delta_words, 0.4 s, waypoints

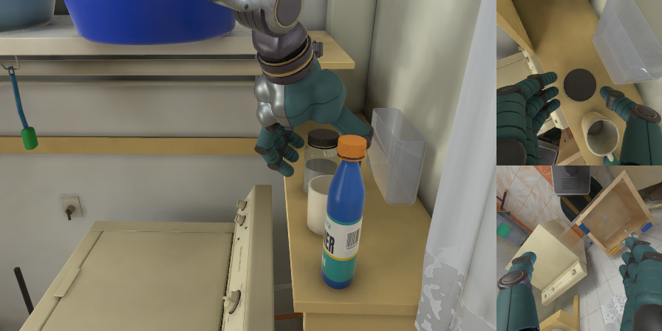R -313 193 -260, 0 100 0, 74 0 67, 202, tips 0 -119 232, 37 116 235, 0 116 235, -37 116 235. L 139 333 716, 33 85 42, 87 -10 -48, 98, tips 0 64 232, 37 -62 234, 0 -62 235, -37 -61 235. Camera 425, -1 44 90, 100 1 0

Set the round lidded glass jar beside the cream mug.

R left 1 near 1 tipaway 0 L left 34 up 80 near 35 tipaway 0 close 1t500500500i500500500m500500500r500500499
